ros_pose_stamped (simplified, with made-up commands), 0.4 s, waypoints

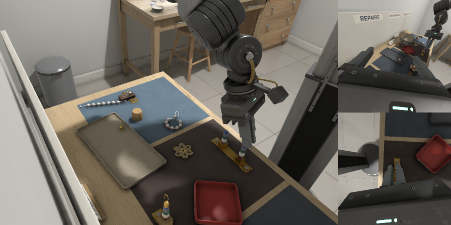R 402 -108 84, 0 38 -93, 100 0 0, 9. L 604 259 214, 24 -94 -24, -97 -23 -7, 110. Base. Camera 842 -10 507, -61 -46 -65, -63 77 4
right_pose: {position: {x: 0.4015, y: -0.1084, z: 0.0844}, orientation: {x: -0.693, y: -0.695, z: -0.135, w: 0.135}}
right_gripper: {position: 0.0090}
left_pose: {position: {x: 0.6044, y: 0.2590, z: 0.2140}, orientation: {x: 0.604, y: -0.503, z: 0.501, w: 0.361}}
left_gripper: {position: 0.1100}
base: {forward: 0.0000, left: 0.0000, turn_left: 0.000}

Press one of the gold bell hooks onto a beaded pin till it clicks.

right_pose: {position: {x: 0.4018, y: -0.1082, z: 0.0822}, orientation: {x: -0.693, y: -0.695, z: -0.135, w: 0.135}}
right_gripper: {position: 0.0000}
left_pose: {position: {x: 0.6043, y: 0.2589, z: 0.2139}, orientation: {x: 0.604, y: -0.503, z: 0.501, w: 0.361}}
